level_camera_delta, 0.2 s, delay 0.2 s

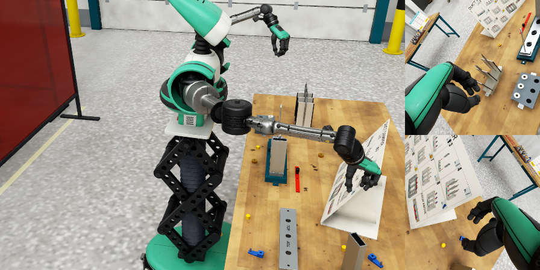R 479 769 1059, -3 100 1, 94 2 35, 39, tips 15 20 124, 24 74 126, 6 74 126, -10 40 66, -22 39 59. L 375 655 2015, -1 100 -1, -70 0 71, 4, tips 15 -38 124, 24 -56 125, 6 -57 125, -10 -40 66, -21 -39 60. Base. Camera 1012, 0 49 87, 100 0 0

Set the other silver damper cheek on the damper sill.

R500545500499509499500t500500500i500500500r500500500l500500500 L500500500500500500499t500500500i500499500m500500500r500500500l500500500 B500500500
